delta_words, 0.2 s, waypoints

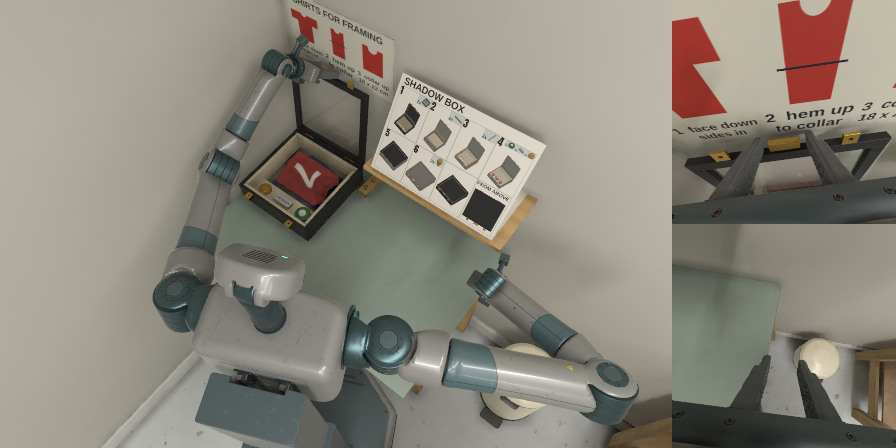R 344 1405 534, 22 94 26, 79 -1 -62, 42. L -129 1126 1220, 47 66 59, 78 0 -63, 66. Base. Camera 1565, -8 87 49, 100 9 0

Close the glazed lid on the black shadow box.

R right 0 tipaway 0 L right 1 down 4 away 3 B500500500
